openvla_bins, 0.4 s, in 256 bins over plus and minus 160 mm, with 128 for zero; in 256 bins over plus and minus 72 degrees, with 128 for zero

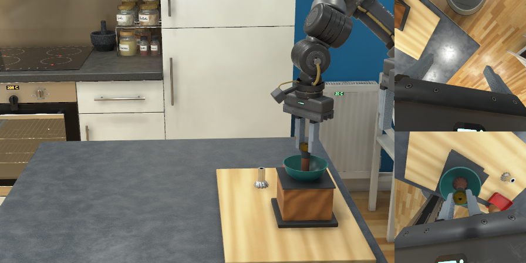R 254 31 1441, 1 94 33, -66 -24 71, 26. L 363 2 1055, 2 94 34, 43 30 -85, 110. Camera 1623, -2 -94 -34

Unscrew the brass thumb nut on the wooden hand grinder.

128 128 128 127 43 98 0 128 128 128 128 128 128 255
